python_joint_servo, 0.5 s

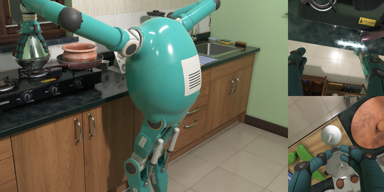R joints 78 133 -87 128 105 -67 -45, 226 -503 147, -1 0 -100, 58 81 0, 16, tips 0 -17 145, 12 16 147, -12 16 147. L joints 36 114 -14 96 -66 98 -80, 353 508 299, 0 0 -100, 0 -100 0, 126, tips 0 75 145, 12 -74 147, -12 -74 147. Torso joints 472. Base. Camera -912 1399 661, 54 -76 -36, -81 -59 3
right.servo_j([1.360, 2.323, -1.512, 2.229, 1.838, -1.170, -0.792])
right.gripper.move(0.016)
right.move_thumb(0.000, -0.017, 0.145)
right.move_index(0.012, 0.016, 0.147)
right.move_middle(-0.012, 0.016, 0.147)
left.servo_j([0.624, 1.990, -0.241, 1.677, -1.144, 1.703, -1.388])
left.gripper.move(0.126)
left.move_thumb(0.000, 0.075, 0.145)
left.move_index(0.012, -0.074, 0.147)
left.move_middle(-0.012, -0.074, 0.147)
torso.move(0.472)
base.move(0.000, 0.000, 0.000)

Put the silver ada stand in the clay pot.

right.servo_j([1.332, 2.334, -1.594, 2.215, 1.802, -1.089, -0.839])
right.move_thumb(0.000, -0.018, 0.146)
left.servo_j([0.623, 1.990, -0.241, 1.678, -1.145, 1.704, -1.388])
